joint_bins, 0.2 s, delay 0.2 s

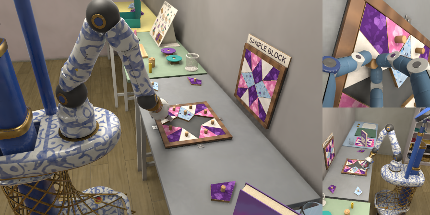R joints 39 24 20 142 92 35 -104, 440 39 37, 45 55 -70, 89 -22 40, 12, tips 0 -16 146, 8 4 143, -14 9 147. Torso joints 499. Base. Camera 166 -861 685, 23 81 -55, 97 -26 2

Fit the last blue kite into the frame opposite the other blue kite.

123 116 131 122 116 128 156 41 128 128 128 131 130 129 127 129 128 128 128 128 128
